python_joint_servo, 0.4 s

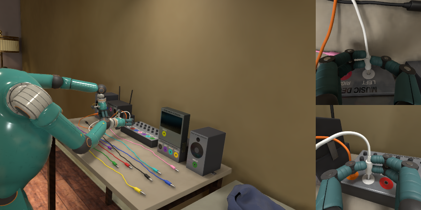R joints 50 -3 -31 63 -45 -31 151, 683 86 91, 96 26 -10, 27 -96 9, 6, tips 0 -11 128, 12 12 129, -12 12 130. L joints 78 52 -71 61 86 -77 -70, 602 314 33, 9 0 -100, 9 100 1, 5, tips 0 11 128, 12 -11 129, -12 -12 130. Torso joints 485. Base. Camera -195 -1177 554, 65 73 -22, 76 -64 9
right.servo_j([0.864, -0.049, -0.544, 1.106, -0.792, -0.545, 2.637])
right.gripper.move(0.006)
right.move_thumb(0.000, -0.011, 0.128)
right.move_index(0.012, 0.012, 0.129)
right.move_middle(-0.012, 0.012, 0.130)
left.servo_j([1.362, 0.909, -1.239, 1.058, 1.497, -1.345, -1.230])
left.gripper.move(0.005)
left.move_thumb(0.000, 0.011, 0.128)
left.move_index(0.012, -0.011, 0.129)
left.move_middle(-0.012, -0.012, 0.130)
torso.move(0.485)
base.move(0.000, 0.000, 0.000)

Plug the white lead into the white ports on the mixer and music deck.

right.servo_j([0.843, -0.091, -0.484, 1.054, -0.888, -0.483, 2.662])
right.gripper.move(0.000)
right.move_thumb(0.000, 0.003, 0.118)
right.move_index(0.012, 0.000, 0.123)
right.move_middle(-0.012, -0.002, 0.122)
left.servo_j([1.383, 0.857, -1.236, 0.947, 1.498, -1.344, -1.286])
left.gripper.move(0.000)
left.move_thumb(0.000, -0.004, 0.118)
left.move_index(0.012, 0.000, 0.123)
left.move_middle(-0.012, 0.002, 0.122)
torso.move(0.484)
